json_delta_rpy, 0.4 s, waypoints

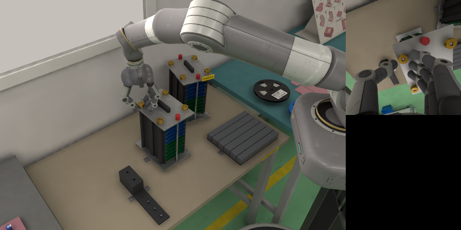R 652 -248 1027, -7 -3 -100, -89 -44 7, 27, tips 0 -27 175, 30 24 179, 0 23 178, -30 23 178. Base. Camera 418 706 1826, 9 -75 -66, -99 -13 1

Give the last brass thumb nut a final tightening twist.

{"arm": {"position": {"x": -2.4, "y": -1.0, "z": -0.3}, "rotation": {"roll": 0.0, "pitch": 0.0, "yaw": 11.3}, "thumb": {"thumb_x": 0.0, "thumb_y": -0.4, "thumb_z": 0.1}, "index": {"index_x": 0.0, "index_y": -0.2, "index_z": 0.0}, "middle": {"middle_x": 0.0, "middle_y": -0.1, "middle_z": 0.1}, "ring": {"ring_x": 0.0, "ring_y": -0.4, "ring_z": 0.3}}}
